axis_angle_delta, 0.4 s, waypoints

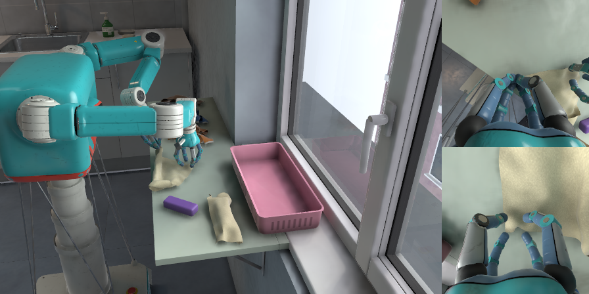R 441 9 25, 0 0 -100, -29 96 0, 38, tips 0 -26 123, 26 0 123, 0 25 123, -26 0 123. L 330 129 44, 32 0 -95, 95 -1 32, 0, tips 0 5 123, 5 0 125, 0 -6 125, -9 0 125. Base. Camera 335 -1285 768, 15 87 -47, 98 -18 -1

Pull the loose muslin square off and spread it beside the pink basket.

right position: -0.1 0.0 -1.4; gripper: 3.9; thumb: 0.0 0.0 0.0; index: 0.0 0.0 0.0; middle: 0.0 0.0 0.0; ring: 0.0 0.0 0.0
left position: 0.0 0.0 0.0; rotation: -0.18 -0.86 0.48 0.2; thumb: 0.0 -2.3 -1.7; index: -3.3 0.0 -3.0; middle: 0.0 3.5 -2.9; ring: 3.4 0.0 -2.9
base: 0.0 0.0 0.0
